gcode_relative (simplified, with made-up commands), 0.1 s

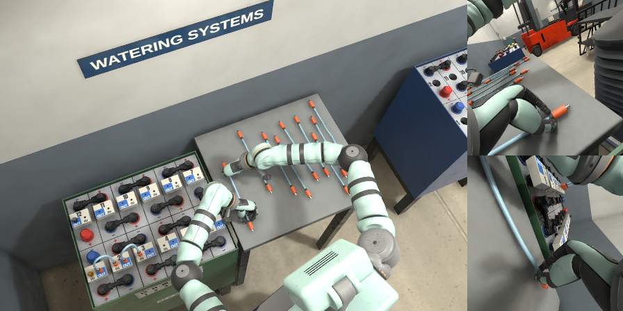R 623 -138 874, 44 -8 -90, 25 97 4, 0, tips 12 31 105, 14 48 106, 6 37 55. L 431 -80 862, -33 12 -93, 29 96 2, 5, tips 13 -27 105, 13 -52 105, 6 -37 62. Base. Camera 95 301 2394, 33 -29 -90, -63 -78 2

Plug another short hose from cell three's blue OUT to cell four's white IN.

T2 G91 G1 X0.0 Y0.0 Z0.0 A0.0 B0.0 C0.0 S1.0
T2 M100 (thumb) 0.0 -4.0 0.0
T2 M100 (index) 1.6 7.8 -0.1
